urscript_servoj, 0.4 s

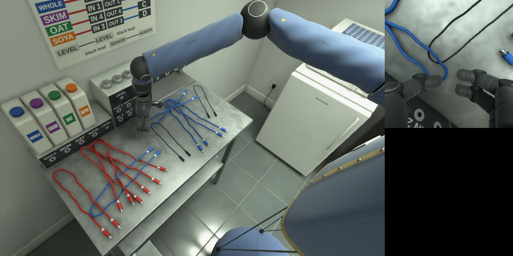R joints 95 -8 -125 63 -59 19 27, 856 198 39, 0 1 -100, -75 66 0, 23, tips 0 -23 159, 15 22 160, -15 22 160. Torso joints 796. Base. Camera 219 534 898, 44 -46 -77, -63 -77 10
servoj([1.6534, -0.1438, -2.1746, 1.0989, -1.0338, 0.3345, 0.4645])
rq_move(216)
set_thumb([0.000, -0.023, 0.159])
set_index([0.015, 0.022, 0.160])
set_middle([-0.015, 0.022, 0.160])
set_torso([0.796])
set_base([0.000, 0.000, 0.0000])

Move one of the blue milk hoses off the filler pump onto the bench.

servoj([1.6154, -0.1520, -2.1830, 1.0622, -1.0248, 0.3207, 0.4712])
set_index([0.015, 0.023, 0.160])
set_middle([-0.015, 0.023, 0.160])
